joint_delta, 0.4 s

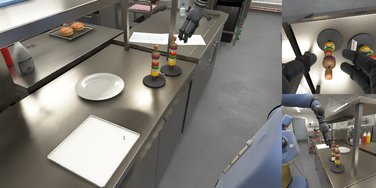R joints 155 51 -133 108 -78 28 39, 710 -413 1118, 25 4 -97, -17 99 -1, 50, tips 0 -37 177, 15 36 178, -15 35 178. Torso joints 480. Base. Camera 56 542 1552, 59 -55 -59, -68 -73 1

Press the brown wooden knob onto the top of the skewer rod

R504503501504492505499501t500500500i500500500m500500500 B500500500
